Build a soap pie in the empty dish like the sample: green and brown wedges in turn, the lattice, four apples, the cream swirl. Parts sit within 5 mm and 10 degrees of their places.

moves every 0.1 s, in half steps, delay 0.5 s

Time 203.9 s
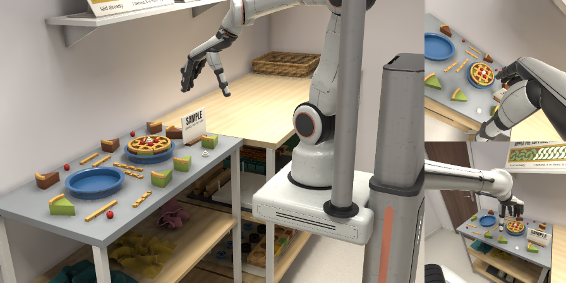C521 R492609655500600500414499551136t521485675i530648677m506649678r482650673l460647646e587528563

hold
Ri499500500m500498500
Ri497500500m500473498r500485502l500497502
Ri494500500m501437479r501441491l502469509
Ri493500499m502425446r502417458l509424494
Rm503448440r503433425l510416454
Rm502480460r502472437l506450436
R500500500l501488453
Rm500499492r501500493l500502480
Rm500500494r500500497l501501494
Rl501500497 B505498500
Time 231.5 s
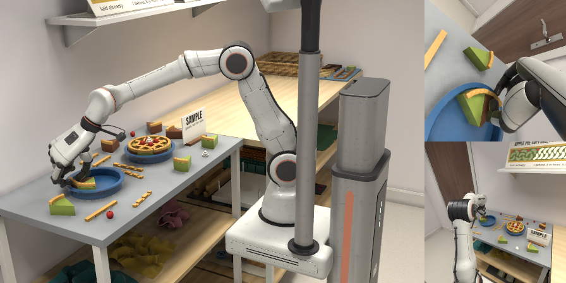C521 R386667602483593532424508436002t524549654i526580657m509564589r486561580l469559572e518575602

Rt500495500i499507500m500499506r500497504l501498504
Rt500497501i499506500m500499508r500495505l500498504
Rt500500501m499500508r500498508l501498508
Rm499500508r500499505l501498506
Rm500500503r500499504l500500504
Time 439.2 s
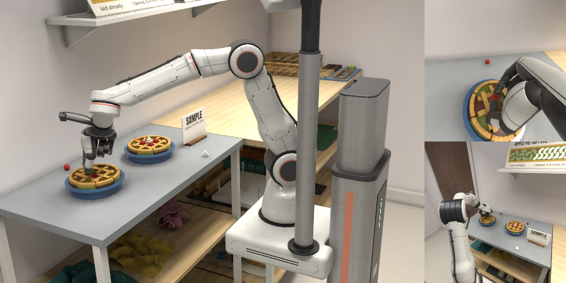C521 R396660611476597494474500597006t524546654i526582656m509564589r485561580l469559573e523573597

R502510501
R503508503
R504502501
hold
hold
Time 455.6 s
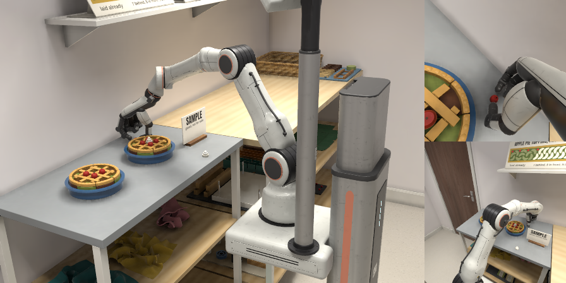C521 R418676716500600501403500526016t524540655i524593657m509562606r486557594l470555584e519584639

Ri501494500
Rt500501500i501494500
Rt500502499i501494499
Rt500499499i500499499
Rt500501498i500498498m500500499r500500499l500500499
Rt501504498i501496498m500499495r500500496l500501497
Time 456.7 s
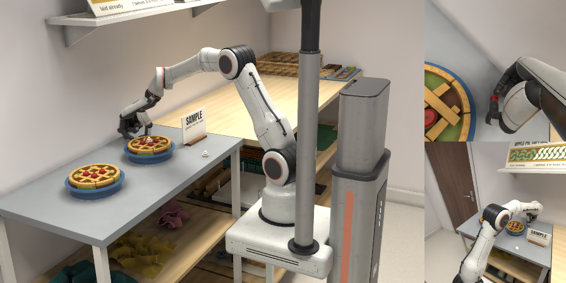C521 R418676716500600501403500526006t524546654i526583656m509562605r486557594l470555584e519584639

Ri500494498m500500496r500501496l500501497
R501490498
R501478498m500501496r500501496l500501497
R499462489500498500500
R495450475500496500500
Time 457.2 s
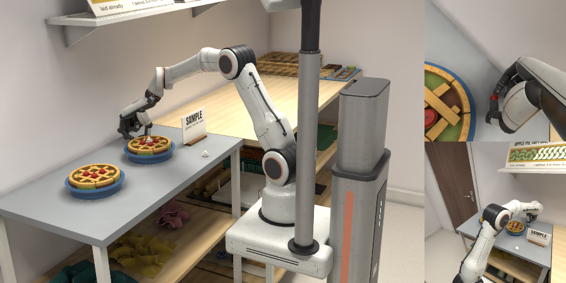C521 R418676716500600501403500526004t525547654i526582656m509561597r486557587l470557578e519584639

R491446451500492500500m500502498r499502499l500501499
R488452424500488500500
R483462405498486499500
R479470397498484499500r500502499
R480478392498482499500
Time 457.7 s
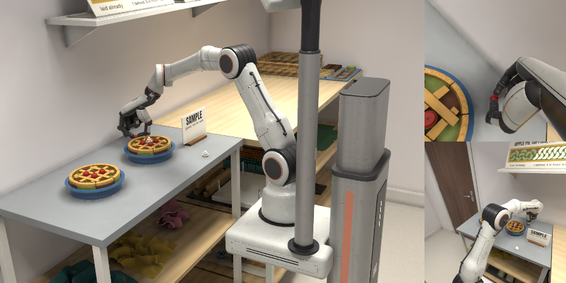C521 R418672715500600501403500526004t525547654i526582657m509562591r486558581l469559573e520583638

R482486391498482499500
R482492391497482500500
R479494391497482500500
R479494391497482500500
R480494390497482500500
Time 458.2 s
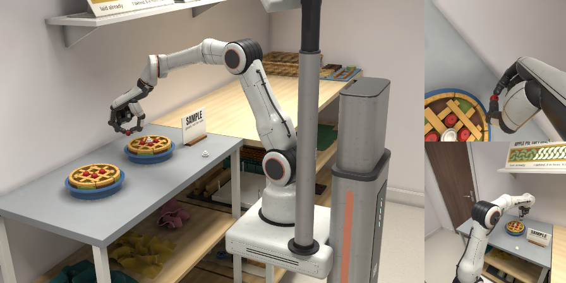C521 R414661694500600501401500515005t525547654i526582657m509564589r486560580l469560572e524577627

R482494391497482500500
R482492391499482502500
R482496394500482500500
R481496395497484500500
R481498404497484500500
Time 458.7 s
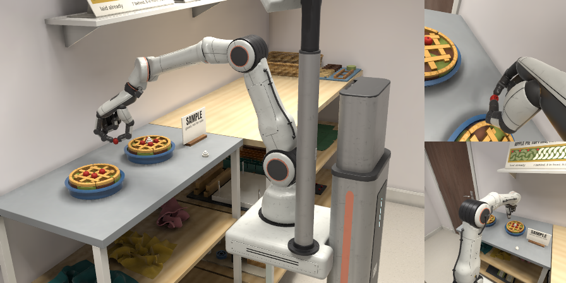C521 R408658664500600501400500498005t525547654i526582657m509564589r486561579l469560572e527573617

R487502419497486500500
R492504438497490500500
R493504458497494500500
R496502476499496502500
hold
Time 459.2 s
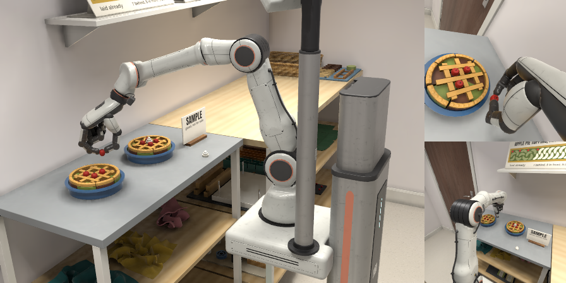C521 R402658635501600501402501482005t525547654i526582657m509564589r486561579l469560572e528572610

hold
R502498501497500500500
hold
hold
hold
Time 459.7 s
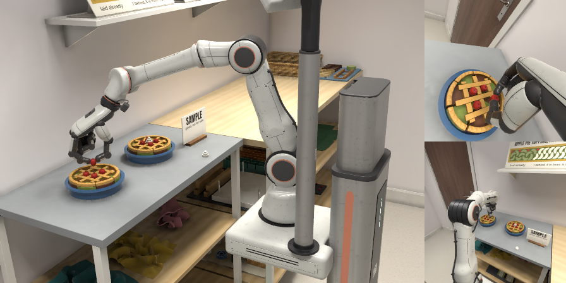C521 R399659619501600501404501473005t525547654i526582657m509564589r486561579l469560572e527572608

R504498501
R505498504
hold
hold
hold
R506506499
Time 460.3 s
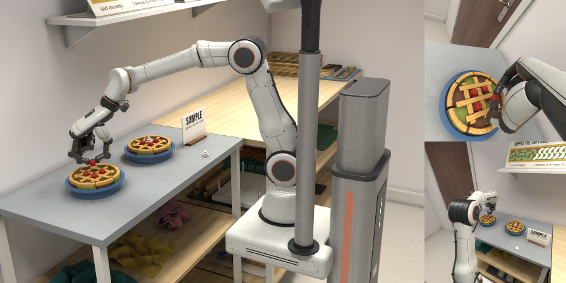C521 R399659619501600500404501473005t525547654i526582657m509564589r486561579l469560572e526572608

R508514499
R506516499502502501500
R504514501
R503512500
R503510500
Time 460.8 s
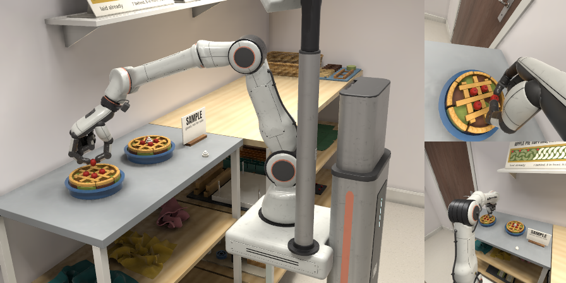C521 R399659620500600500404500473005t525547654i526582657m509564589r486561579l469560572e526572608

R503506500
R502504501
hold
hold
hold
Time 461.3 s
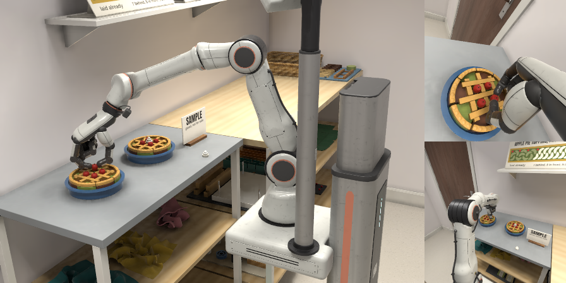C521 R400664619500600501404500474005t525547654i526582657m509564589r486561579l469560572e527572608

Rt500503499i501497498
Rt500501500i500499500
Rt500499500i500501500
Rt500498500i500502500
Rt500497500i500503500
R504498501t500494500i499508500m500498506r500497504l501497503
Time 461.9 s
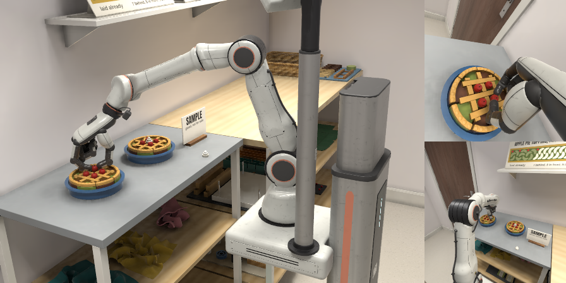C521 R399665619500600501404500474005t525547654i526582657m509564589r486561579l469560572e526572608

Rt500497500m500497510r500496505l500498504
Rm500498511r500498508l501497508
Rm500500509r500499506l500499505
hold
Rm500500503r500500503l501500502
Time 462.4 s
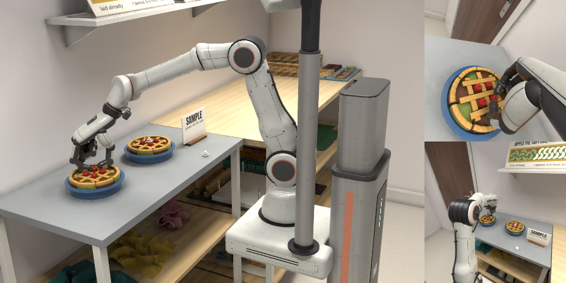C521 R399665619500600501404500474009t524544655i526585657m509564589r486561580l469560572e526572608

Rm500500502r500500503l501500502
Rr500500503l501500502
Rr500500503l500500502
Rl500500502
R503490500
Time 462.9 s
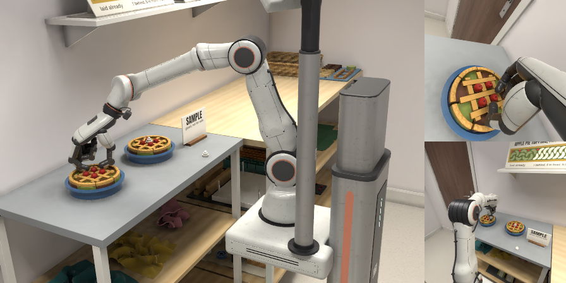C521 R400665619500600501404500474014t524542655i525591657m509562604r486557589l469556580e526572608

R503478500l501499501
R510466506500498500500
R526460516500496500500
R547470528500492500500
R569490542498488499500
R581504552498486499500
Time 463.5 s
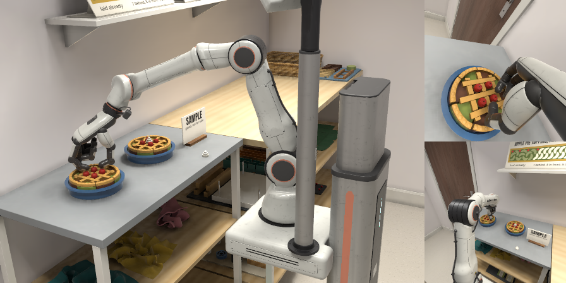C521 R400664619500600501404500474013t524542655i525591657m509562605r486557594l469556584e526572608

R589510556498486499500
R592510556498486499500
R590510557500486497500
R590510557500484497500
R589512556500484497500
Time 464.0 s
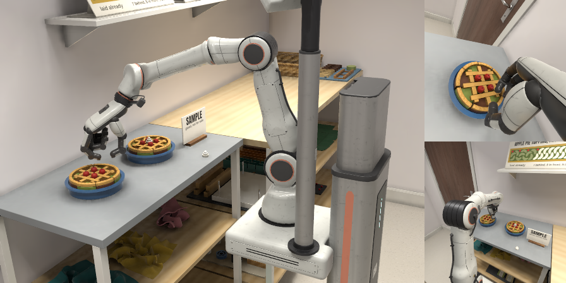C521 R411658627500600501406500467013t524542655i525591657m509562605r486557594l470555584e534570608

R589510556500486497500
R589510556499486494500
R590510557499484494500
R589512556499484494500
R590512557501486496500
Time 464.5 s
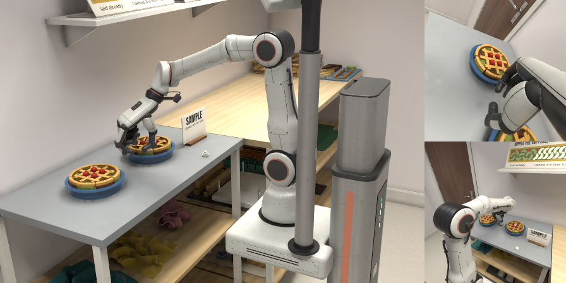C521 R435660642498600500411498454013t524542655i525591657m509562605r486557594l470555584e545568607

R589512556501486496500
R587512555499484494500
R584512555499486494500
R577510548498488496500
R565508541498488496500
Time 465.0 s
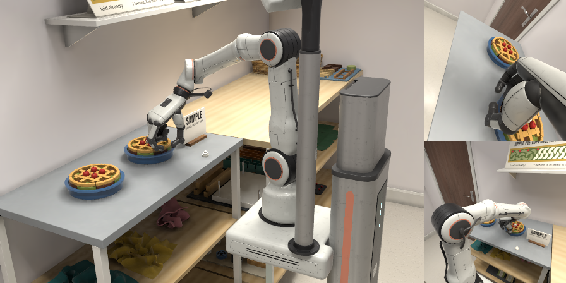C521 R459663657498600500418499442013t524542655i525591657m509562605r486557594l470555584e549568606

R550508531499490494500
R535506521
R521502512501496496500
R509502505
hold
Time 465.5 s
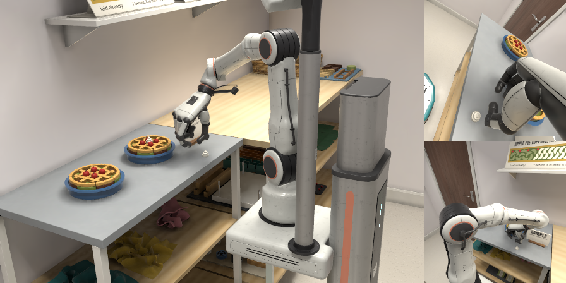C521 R481666670498600500426498433013t524542655i525591657m509562605r486557594l470555584e549568610

R500500500
hold
hold
hold
hold
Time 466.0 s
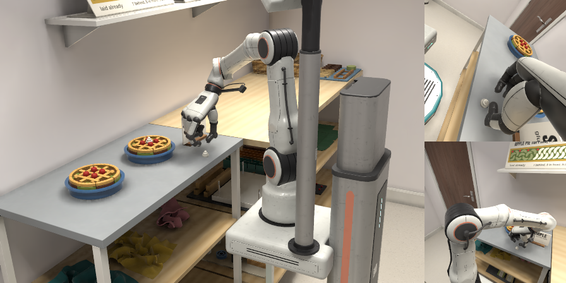C521 R488667675500600500429500429013t524542655i525591657m509562605r486557594l470555584e549568614

R500500497
hold
R500500500
hold
Rt500499500i500501500
R504508498
R507518498
R510524498
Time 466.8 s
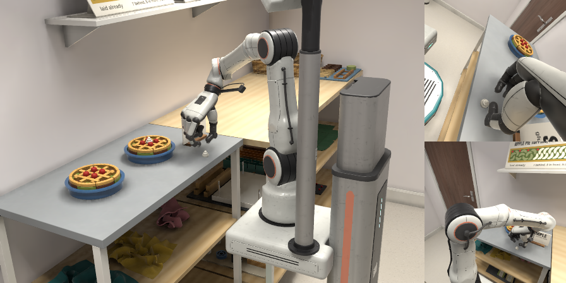C521 R488667674500600500429500429013t524542655i525591657m509562605r486557594l470555584e548568614

R508526499
R504524498
R501520498
R500516500
R500512500
